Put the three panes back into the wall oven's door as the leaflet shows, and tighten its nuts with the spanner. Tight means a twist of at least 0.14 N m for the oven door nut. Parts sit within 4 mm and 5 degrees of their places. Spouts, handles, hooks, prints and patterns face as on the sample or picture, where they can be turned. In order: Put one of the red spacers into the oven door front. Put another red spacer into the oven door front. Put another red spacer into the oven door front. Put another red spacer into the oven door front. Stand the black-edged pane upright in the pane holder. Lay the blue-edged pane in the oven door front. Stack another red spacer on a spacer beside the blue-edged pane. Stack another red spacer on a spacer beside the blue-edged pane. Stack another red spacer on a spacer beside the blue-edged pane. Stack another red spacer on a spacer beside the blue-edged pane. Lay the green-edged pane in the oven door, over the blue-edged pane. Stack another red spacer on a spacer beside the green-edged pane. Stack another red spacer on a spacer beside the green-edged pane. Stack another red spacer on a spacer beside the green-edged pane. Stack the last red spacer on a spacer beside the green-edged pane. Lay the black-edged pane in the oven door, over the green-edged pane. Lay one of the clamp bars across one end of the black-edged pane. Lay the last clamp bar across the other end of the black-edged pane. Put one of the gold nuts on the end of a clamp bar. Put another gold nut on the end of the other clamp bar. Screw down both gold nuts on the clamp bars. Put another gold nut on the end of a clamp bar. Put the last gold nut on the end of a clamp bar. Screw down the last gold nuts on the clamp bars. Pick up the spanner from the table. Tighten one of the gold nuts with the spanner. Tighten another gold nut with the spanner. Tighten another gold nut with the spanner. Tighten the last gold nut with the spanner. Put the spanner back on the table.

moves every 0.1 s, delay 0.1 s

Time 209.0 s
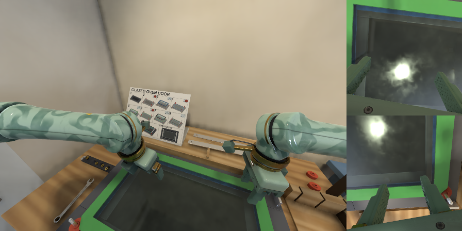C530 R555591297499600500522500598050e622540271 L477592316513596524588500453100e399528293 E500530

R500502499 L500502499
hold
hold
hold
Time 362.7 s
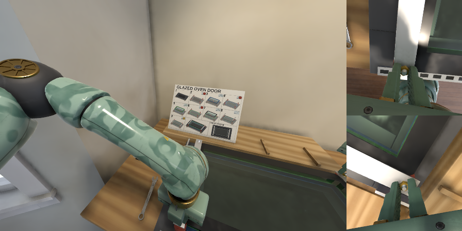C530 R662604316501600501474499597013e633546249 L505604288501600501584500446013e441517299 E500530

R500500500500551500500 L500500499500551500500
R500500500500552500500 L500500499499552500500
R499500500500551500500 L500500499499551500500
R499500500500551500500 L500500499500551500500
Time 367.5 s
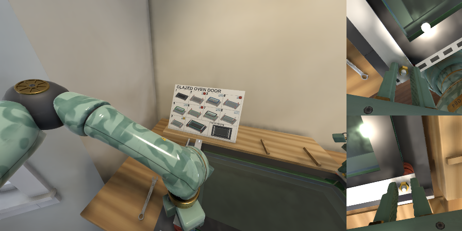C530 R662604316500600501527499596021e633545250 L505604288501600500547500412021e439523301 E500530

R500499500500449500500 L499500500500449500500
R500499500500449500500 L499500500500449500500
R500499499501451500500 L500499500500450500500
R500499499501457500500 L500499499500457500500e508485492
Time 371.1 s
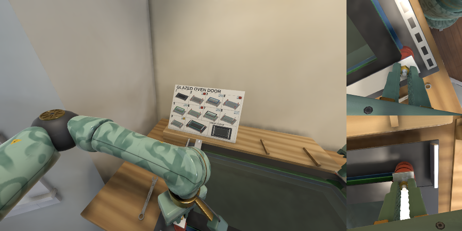C530 R663604316500600501594500466012e633545250 L505605288499600500408499460013e435542305 E500530

R499500500500551500500 L500500498499551500500
R499500500500551500500 L500500498499551500500
R499500499501551500500 L500500498500551500500
R499500499501551500500 L500500498500552500500e499523498
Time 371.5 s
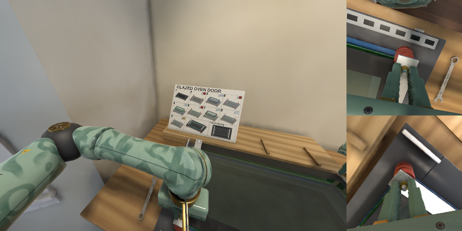C530 R662604316500600500543500410012e633543250 L505605288498600500407499536013e435550305 E500530

R499500500500551501500 L500500498499551500500
R499499500500552501500 L500500498499552500500
R499499500500551500500 L500500498499551500500
R499499500500550500500e500495500 L500500498499550500500e502523495
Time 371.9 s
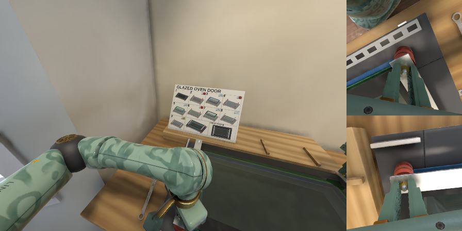C530 R662604316500600501466500406012e633543250 L505605288498600501460499592013e436559304 E500530

R499499500501543500500 L500500498499544499500
R499499500501533500509 L500501498499533499508
R499499500500518500500 L500501499500518500500
R500499500500506500500 L500500499500506500500
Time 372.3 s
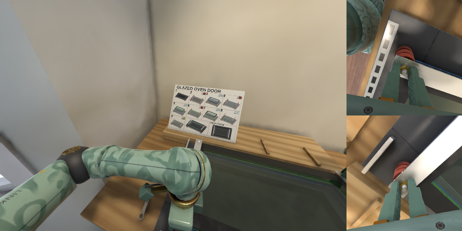C530 R662604316500600501416500446021e633542250 L505605288499600501524500597021e436567302 E500530

hold
R500500499500498500500 L499500499500498500500
R500500499500489500500 L499500499500486500500
R500499499500478500500 L500499500500472500500
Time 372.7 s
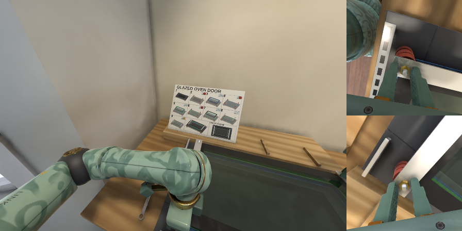C530 R662604316500600501414500450021e633542250 L505606287499600501529500596021e436568302 E500530

R500499499500468500500 L500499500500460500500
R500500499500462500500 L500500499500453500500e498484504
R500499499500460500500 L500500499500450500500
R500499500500459500500 L499499500500449500500
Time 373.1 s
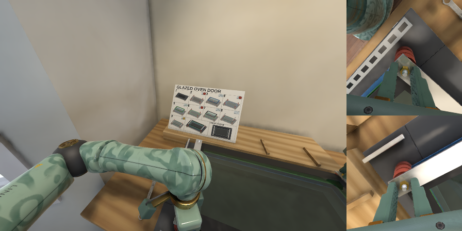C530 R662604316500600501444501417021e633542250 L505605287499600500473499596021e436561303 E500530

R500500500500459500500 L499499500501449500500e498481502
R500500500500459500500 L500499500500449500500
R500499500500459500500 L500500500500449500500
R499499499500459500500 L500500500500449500500
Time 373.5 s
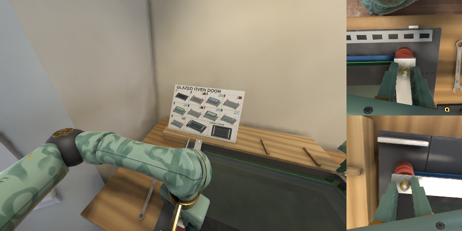C530 R663604316500600501505501400021e633543250 L505605288499600500412499548021e435552305 E500530

R499499499501459500500 L499499499500448500500
R500499499500459500500e500498499 L499499499500449500500e500483500
R500499500500459500500 L500500500501449500500
R500499500500459500500 L500500500500449500500
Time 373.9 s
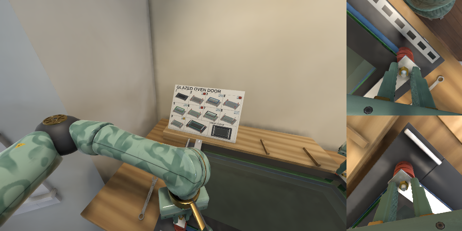C530 R663604316500600501563501422021e633544250 L505605288499600499404499472021e435543305 E500530

R500500499500460500500 L500499499500449500500
R500499499500460500500 L500499499500449500500
R500499499500459500500 L500500500500449500500
R500499500500459500500 L500500500500449500500e504483497
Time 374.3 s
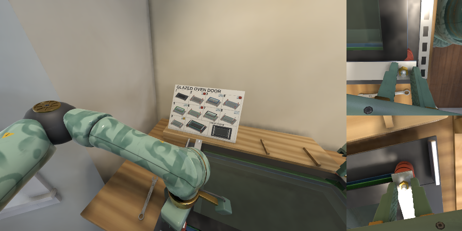C530 R663604316499600501596501474021e633544250 L505605288500600500453500412021e436534304 E500530

R500500500500459500500 L499499500500449500500
R499499500501459500500 L499499500500449500500
R499499499501459500500 L500499499500449500500
R500499499500460499500e500498499 L500499499500449500500
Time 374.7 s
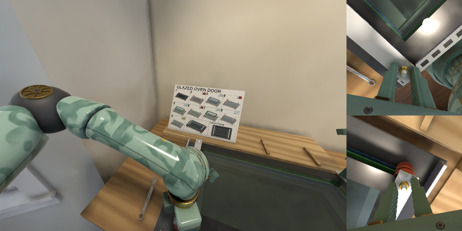C530 R663604316499600501593500537021e633545249 L505605288500600500530500405021e438525302 E500530

R501500499500460499500 L500500500500450500500
R500499500500458500500 L499500500500449500500
R500499499500459500500 L499499500500449499500e508483492
R500500500500460500500 L500499500500449500500
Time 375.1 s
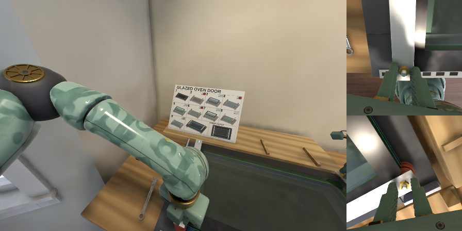C530 R663604316500600501554499584021e633546250 L505605288500600501588500453021e442516299 E500530

R500499500500466500500 L500499499500456500500
R500499499500474500500 L500499500500467500500
R499499499500485500500 L499500500500482500500
hold
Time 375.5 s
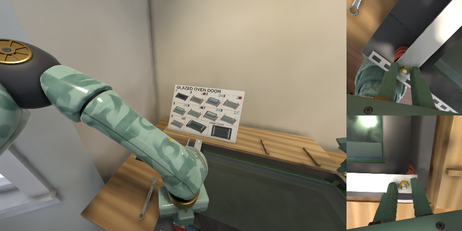C530 R663604316500600501505499600021e633546250 L505605288501600501598499517021e446509295 E500530

R500500500
hold
L500499499
hold
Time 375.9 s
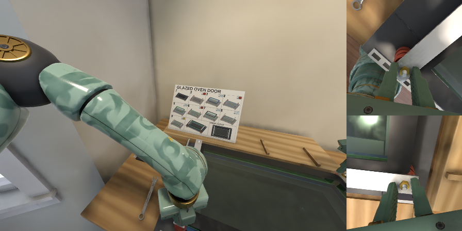C530 R663604316500600500501500600021e633546250 L505605288501600501598499522021e446508295 E500530

L501498499
R499500500500500500497 L501499500500500500497
R500500500500500500496 L500499500
hold
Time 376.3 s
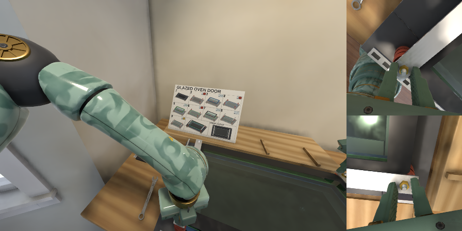C530 R663604316500600500501500600019e633546250 L505605288501600501598499522019e446508295 E500530

R499499500500500500497 L500500499500500500497
L500500499
R500499500501499500497 L500500500500500500497
hold
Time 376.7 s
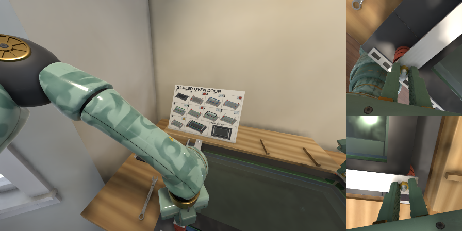C530 R663604316500600500501500600014e633546250 L505605288500600501598499522015e446508295 E500530

R500500500500500500500
R500500500500502500500 L500499500501502499500
R500500500500512500500 L500499500501513499500
R500500500500524500500 L500499500500526500500
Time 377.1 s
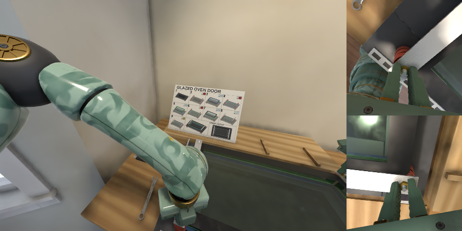C530 R663604316500600501501499600013e633546250 L505605288501600501598499521013e446508295 E500530

R500500500500533500500 L501500500500537500500
R500500499500540500500 L501500500500545500500
R500500499500543500500e501496501 L501500500500548500500
R500500500500544500500 L501500499500549500500
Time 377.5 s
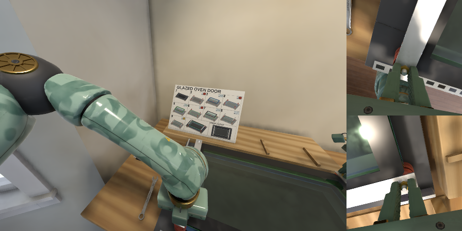C530 R663604316500600501547499588013e633546250 L505605288501600501595500468013e443514298 E500530

R500500500500544500500 L501500499500549500500
R500500499500544500500 L501500499499550500500
R500500499500544500500 L501500499499549500500
R500500499500544500500 L501500499500549499500
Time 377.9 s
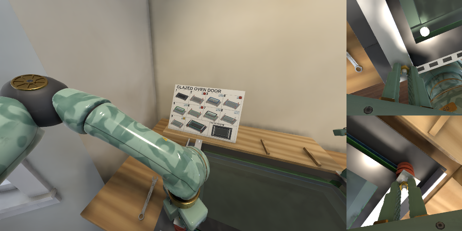C530 R663604316500600501592500540013e633545249 L505604288500600500548500412013e439523301 E500530

R500500499500544500500 L501500499500549499500
R500500499500544500500 L501500499500549500500e495524505
R500500499500544501500 L500501499499549500500
R500500499500544501500e500496502 L500501499499549500496
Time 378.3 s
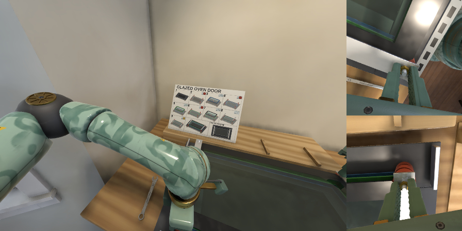C530 R663604316500600501596500473013e633545249 L505604288500600500475500403014e437532304 E500530

R500500499500544500500 L500501499500549500509
R500500499500543500500 L500501499500549500500
R500500499500544500500 L500501499500549500500
R500500499500544500500 L500500499500549500497
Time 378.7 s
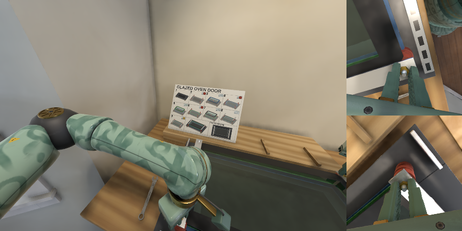C530 R663604316500600501559501419013e633543249 L505605288499600500416499446014e436540305 E500530

R500500500500543500500 L500500500500549500500
R500500500500545500500 L500500500500549500509
R500500500500544500500 L500500500500548499509e500522498
R500499500500544500500 L500500499500549499500
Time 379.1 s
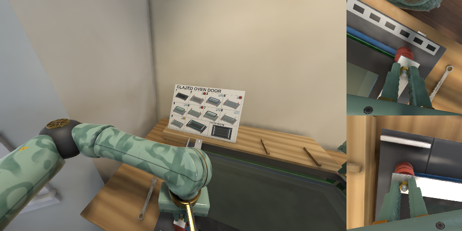C530 R663604316500600501495501400014e633543249 L505605288498600500402498518015e435548305 E500530

R500499500500544500496 L501500499500549500500
R500499500500543500509 L501500499500548500500e502521498
R500499500501537500500e501496501 L501500499500541500509
R500499500501528500500 L501500499499531500500
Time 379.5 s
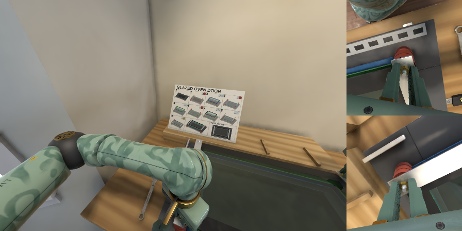C530 R663604316500600500434500425014e633543250 L505605288498600501441498580014e436557304 E500530

R500499500500515500500 L501500499499517500500
R500500500500505500500 L500500499500506499509
hold
R500499500501500500509
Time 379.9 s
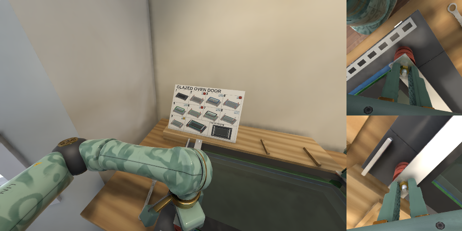C530 R663604316500600501416500445014e633541250 L505605288499600501467499594014e436561304 E500530

hold
hold
R500499500500499500510 L500500499500500500510
hold
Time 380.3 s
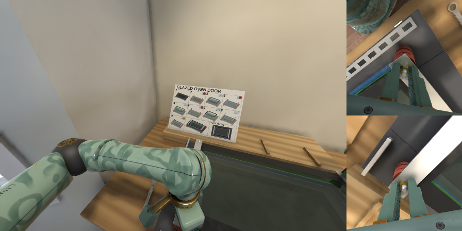C530 R663604316500600501416500446014e633542250 L505605288499600501467499594015e435561304 E500530

hold
R500500499
hold
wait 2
L500492499
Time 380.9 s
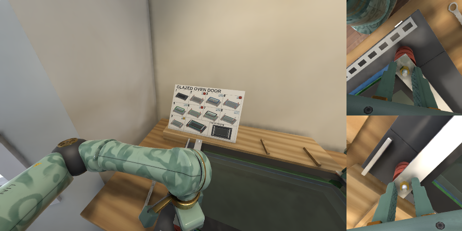C530 R663604316500600501417500445024e633542250 L505605288499600501467499594025e436561303 E500530

L499484501500499500500
L494482508499497500500
L488487517499494500500
L480497529500489500500
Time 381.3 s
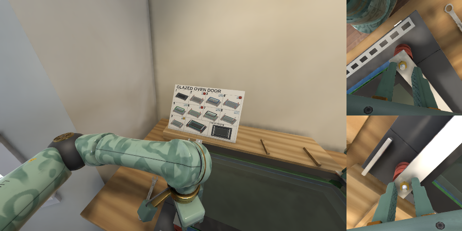C530 R663604316500600501417500445024e633542250 L504600289499600500465500594025e434556304 E500530

L475506538500486500500
L472510542500485500500
L471511542500485501500e475512492
L472511542501485501500
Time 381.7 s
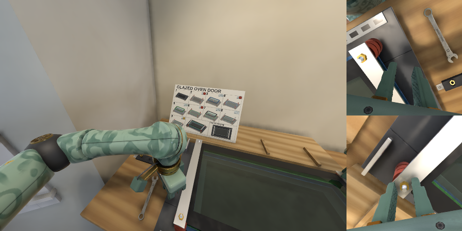C530 R663604316500600501417500445024e633542250 L493601305500600499447500585025e422557303 E500530

L472511543501485500500
L472510543501485500500
L472510542501485500500
L472511542501485500500
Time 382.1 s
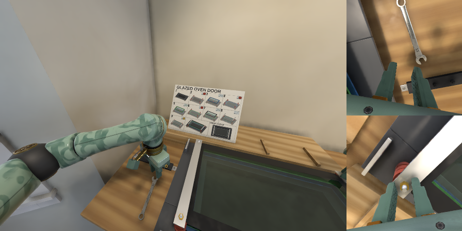C530 R663605316500600501417500445024e633542250 L481606324499600499429500570025e414562300 E500530

L472510543501484500500
L472510543501484500500
L472510543501485500500
L472510543501485500500
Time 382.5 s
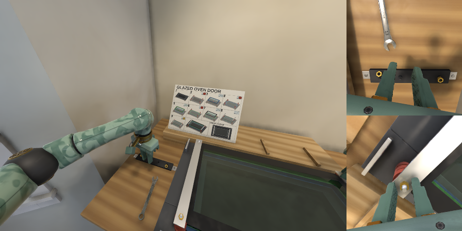C530 R663605316500600501417500445024e633542250 L468611343499600499414500551025e413564298 E500530

L474511542501485500500
L478516537501487500500
L483521528501491500500
L490520516501495501500
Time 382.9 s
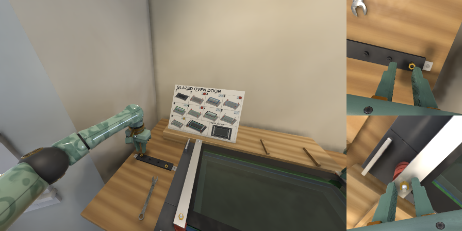C530 R663605316500600501417500445024e633542250 L456617361500600498405501531025e419565300 E500530

L496516506502498501500
L500509502502499500500
hold
hold
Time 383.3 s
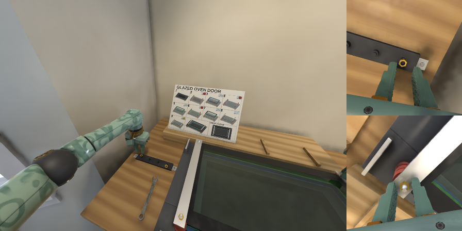C530 R663605316500600501417500445024e633542250 L453625365499600499404500526025e423567300 E500530

L501499499
hold
R500498500 L500500499
R500491500 L500504500500502500500
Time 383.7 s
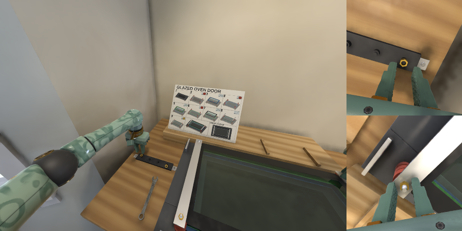C530 R663605316500600501417500445024e633542250 L453625365500600499403500526025e422568300 E500530

R499483500 L500509500500505500500
R493478500500498499500 L501512499500505500500
R484478501499495498500 L501512499500504500500
R470486503498489496500 L500511500
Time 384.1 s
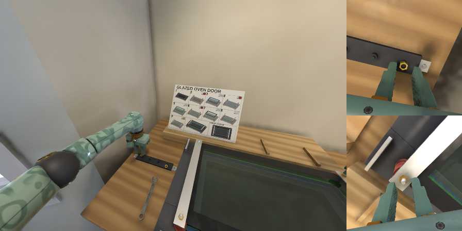C530 R661598316500600501417501444024e633540249 L454629365499600499405500531025e424569300 E500530

R458495504497485495500 L500510500501501500497
R453499505497484495500
R452499505497483495500 L499501500500500500497
R452499505497483495500 L500499500
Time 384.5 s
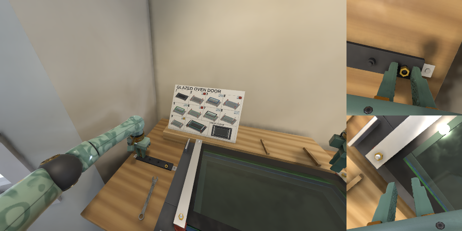C530 R645595318508600499430504428024e633539247 L454633365499600499406499534022e425571300 E500530

R451500506497483495500e493487514 L501499499500500500497e499500500
R451500506497483495500e490479518 L500499499
R452499506497483495500e487477521 L499499500500500500497e499500500
R452500505497483496500e484477524
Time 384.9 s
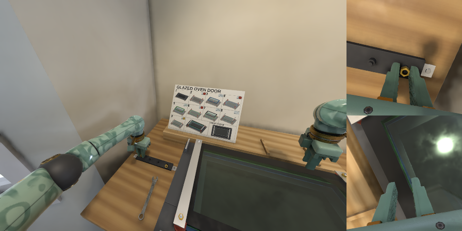C530 R624595322517598497452506413024e631534253 L454633365499600499406500533016e425571300 E500530

R453500506497483496500e482478524 L500501500500500500497
R453498507498483495500e480480525
R452499506499483495500e477483527 L500499499500500500497
R452500506499483495500e473483528
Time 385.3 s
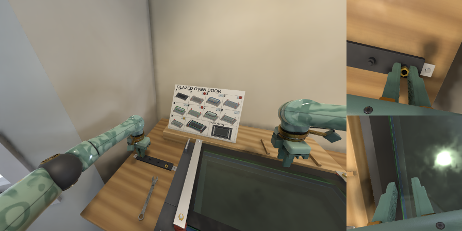C530 R603594325526597499477505403024e623524264 L454632365499600499406500533012e425571300 E500530

R453499507499484495500
R452499507500484495500
R452499507500483495500
R452499507500483495500
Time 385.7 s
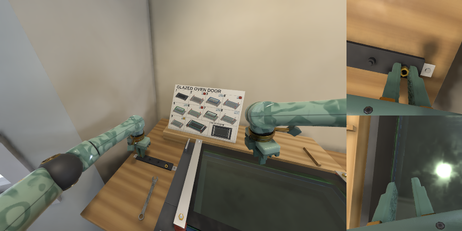C530 R581594328534594505503505400024e610517277 L454632365499600499406500533012e425571300 E500530

R452499507501483496500
R452499507502484496500
R452498508502484495500
R452499508502483495500
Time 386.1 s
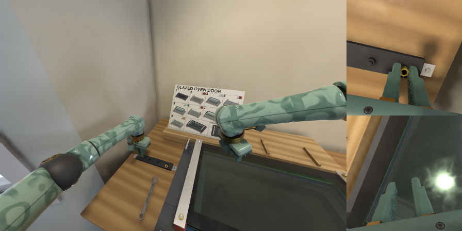C530 R559594332539591516529504404024e594514287 L454632365499600499406500533012e425571300 E500530

R452499508503483495500
R451499508503483495500
R451498508503483495500
R451498508504483496500
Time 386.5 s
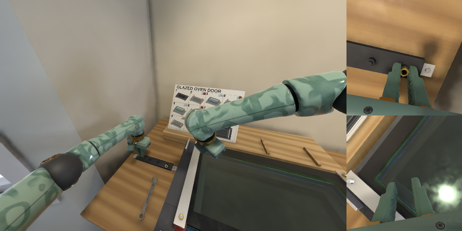C530 R538594336541587529553504415024e575514295 L454632365499600499406500533012e425571300 E500530

R452498508504483496500
R451499508504483495500 L500499499
R451499508504483495500e464512504
R450500508504483496500e465515502
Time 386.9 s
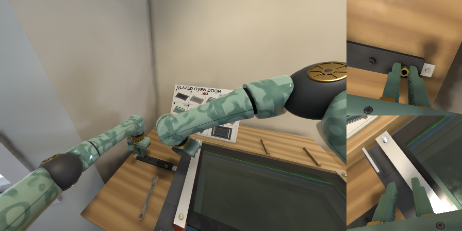C530 R516593340538582544573503432024e557517297 L454632365499600499406500534012e425571300 E500530

R452503508504484496500e466517501
R456514507504484496500
R463528506503487497500
R477540505502492498500
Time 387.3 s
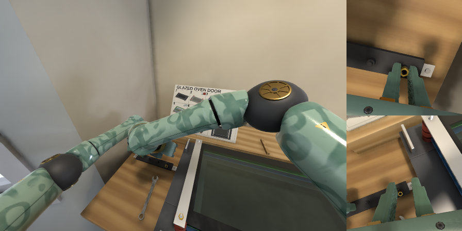C530 R495596344531577556588500452024e542525299 L454632365499600499406500534012e425571300 E500530

R491546502501496499500e491540504
R499546501e500545505
R502543500e504545503
R502531500e504532500
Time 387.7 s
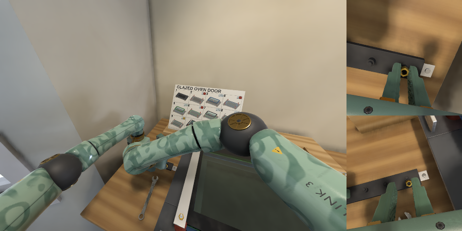C530 R488615345528575560591498459024e536542300 L454632365499600499406500534012e425571300 E500530

R501520500
R501510500
R501503499
hold
